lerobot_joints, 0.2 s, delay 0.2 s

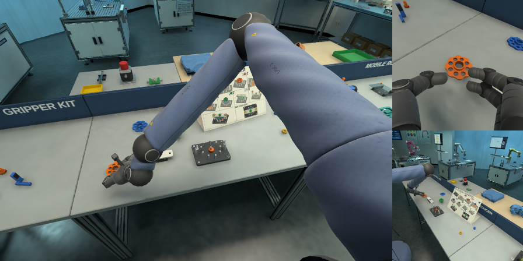R joints 96 9 -129 120 -24 -56 -132, 656 196 63, 61 46 -65, 62 -78 3, 37, tips 0 -31 159, 15 29 160, -15 29 160. Torso joints 786. Base. Head -13 44. Camera 137 -22 746, 70 -16 -70, -23 -97 0
{"j1.pos": 96.3, "j2.pos": 8.5, "j3.pos": -128.6, "j4.pos": 120.4, "j5.pos": -24.0, "j6.pos": -56.3, "j7.pos": -132.2, "grip.pos": 24, "thumb_x.pos": 0.0, "thumb_y.pos": -30.6, "thumb_z.pos": 158.8, "index_x.pos": 15.2, "index_y.pos": 28.8, "index_z.pos": 160.2, "middle_x.pos": -15.2, "middle_y.pos": 28.6, "middle_z.pos": 160.1, "t1.pos": 786.5, "forward.pos": 0.0, "left.pos": 0.0, "turn_left.pos": 0.0, "pan.pos": -13.1, "tilt.pos": 44.1}

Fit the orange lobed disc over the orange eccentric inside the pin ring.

{"j1.pos": 98.6, "j2.pos": 4.2, "j3.pos": -118.2, "j4.pos": 107.4, "j5.pos": -50.2, "j6.pos": -21.2, "j7.pos": -132.5, "grip.pos": 24, "thumb_x.pos": 0.0, "thumb_y.pos": -31.2, "thumb_z.pos": 158.9, "index_x.pos": 15.2, "index_y.pos": 28.3, "index_z.pos": 159.8, "middle_x.pos": -15.2, "middle_y.pos": 27.7, "middle_z.pos": 159.8, "t1.pos": 788.6, "forward.pos": 0.0, "left.pos": 0.0, "turn_left.pos": 0.0, "pan.pos": -13.1, "tilt.pos": 44.1}
